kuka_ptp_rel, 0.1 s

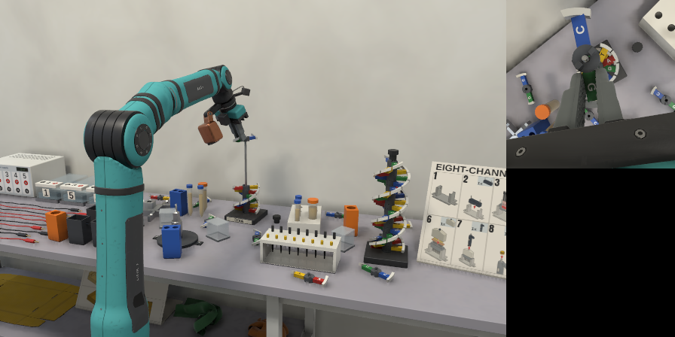R joints -18 1 84 -12 70 -154, 735 168 304, 46 -6 -89, -12 -99 0, 13. Base. Camera -493 -777 590, 78 57 -25, 58 -81 -1

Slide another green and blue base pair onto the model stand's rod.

PTP_REL {A1 0.00, A2 -0.15, A3 0.88, A4 -0.06, A5 -0.71, A6 0.16}
GRIP(0.0)
